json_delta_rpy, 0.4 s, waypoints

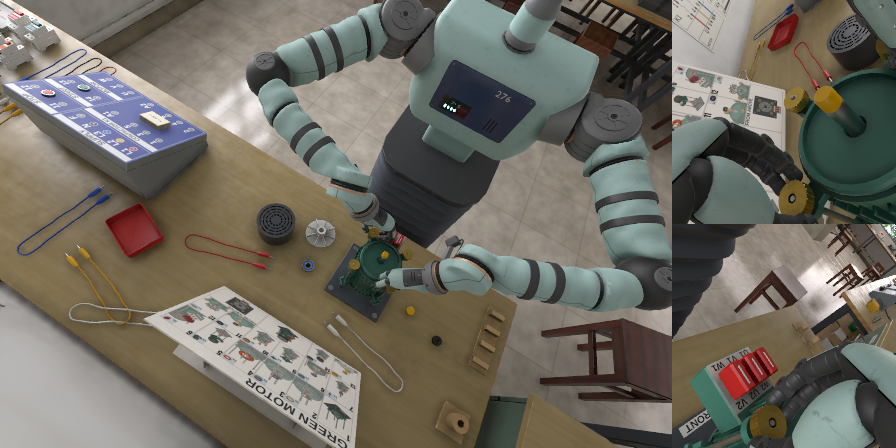R 371 -46 974, 0 -2 -100, -26 97 -2, 23, tips 14 22 104, 20 57 105, 6 57 104. L 465 51 973, -1 2 -100, -50 87 2, 23, tips 12 -22 105, 21 -57 105, 6 -58 105. Base. Camera 748 -48 1659, -45 -11 -89, -51 85 15

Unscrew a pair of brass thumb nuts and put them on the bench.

{"right": {"position": {"x": -1.7, "y": -0.6, "z": 0.1}, "rotation": {"roll": 0.3, "pitch": -0.7, "yaw": -50.4}, "grip": 0.27, "thumb": {"thumb_x": 0.2, "thumb_y": 1.4, "thumb_z": -0.3}, "middle": {"middle_x": 0.0, "middle_y": -0.9, "middle_z": 0.0}}, "left": {"position": {"x": 1.0, "y": -1.0, "z": 0.9}, "rotation": {"roll": -0.8, "pitch": 0.1, "yaw": -50.6}, "thumb": {"thumb_x": -0.2, "thumb_y": 0.5, "thumb_z": 0.0}, "index": {"index_x": -0.1, "index_y": 0.7, "index_z": -0.2}, "middle": {"middle_x": 0.1, "middle_y": 0.8, "middle_z": -0.2}}, "base": {"forward": -0.1, "left": 0.0, "turn_left": 0.0}}
